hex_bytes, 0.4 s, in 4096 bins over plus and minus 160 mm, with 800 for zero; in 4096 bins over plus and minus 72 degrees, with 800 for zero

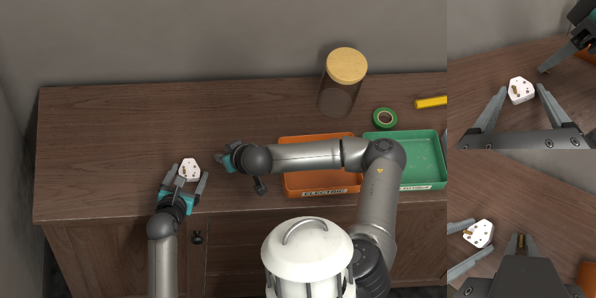R 64 1607 876, -29 82 49, 87 0 50, 17. L -18 1615 830, 24 47 85, 96 0 -27, 65. Camera 1631, 4 87 49, 100 -4 0

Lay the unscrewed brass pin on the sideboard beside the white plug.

8118087BE800800800ADE81D7FB7C5800800800013
